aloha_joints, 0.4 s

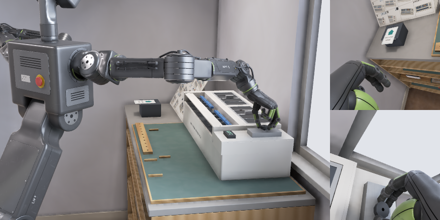R joints -30 96 21 81 62 -66 70, 418 -679 197, -1 0 -100, 40 -92 -1, 20, tips 16 30 124, 24 65 125, 6 65 125, -10 40 58, -22 41 52. L joints 123 71 -119 136 65 -69 70, 410 249 249, 1 1 -100, -100 1 -1, 47, tips 15 -16 125, 24 -78 126, 6 -78 126, -10 -40 66, -21 -39 59. Torso joints 450. Base. Camera -948 -1238 639, 78 57 -26, 59 -80 1
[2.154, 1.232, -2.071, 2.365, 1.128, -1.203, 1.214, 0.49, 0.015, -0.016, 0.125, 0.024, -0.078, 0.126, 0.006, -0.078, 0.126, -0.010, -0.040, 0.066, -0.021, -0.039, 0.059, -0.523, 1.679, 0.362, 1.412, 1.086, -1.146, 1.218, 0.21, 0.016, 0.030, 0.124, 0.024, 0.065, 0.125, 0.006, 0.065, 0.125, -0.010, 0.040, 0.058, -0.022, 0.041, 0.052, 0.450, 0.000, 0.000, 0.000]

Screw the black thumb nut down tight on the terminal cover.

[2.157, 1.235, -2.069, 2.370, 1.130, -1.206, 1.214, 0.49, 0.015, -0.015, 0.125, 0.024, -0.079, 0.126, 0.006, -0.079, 0.126, -0.010, -0.041, 0.066, -0.021, -0.039, 0.059, -0.973, 2.081, 0.442, 1.057, 1.496, -1.420, 1.938, 0.05, 0.018, 0.049, 0.118, 0.022, 0.056, 0.122, 0.006, 0.058, 0.122, -0.010, 0.041, 0.057, -0.022, 0.042, 0.051, 0.450, 0.000, 0.000, -0.001]
